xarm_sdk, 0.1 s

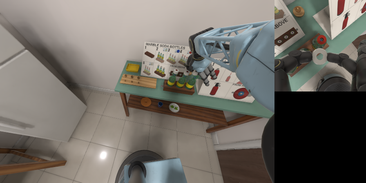R 401 686 233, 47 17 -87, 50 -86 11, 28, tips 0 -28 157, 30 102 174, 0 23 159, -30 99 175. Base. Head 83 55. Camera -52 275 676, 7 56 -82, 99 -12 0
arm.set_servo_cartesian([400.7, 686.0, 232.7, 172.9, -29.3, 33.6])
arm.set_gripper_position(159)
arm.move_thumb(0.0, -28.2, 157.4)
arm.move_index(30.3, 101.7, 174.1)
arm.move_middle(0.0, 23.5, 158.6)
arm.move_ring(-30.3, 99.1, 174.9)
base.move(0.0, 0.0, 0.0)
head.move(83.4, 55.5)

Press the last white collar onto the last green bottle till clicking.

arm.set_servo_cartesian([406.0, 681.1, 225.5, 172.8, -29.2, 33.6])
arm.set_gripper_position(77)
arm.move_thumb(0.0, -10.4, 147.6)
arm.move_index(30.3, 108.4, 169.2)
arm.move_middle(0.0, -3.7, 144.6)
arm.move_ring(-30.3, 98.7, 175.1)
head.move(83.2, 55.5)
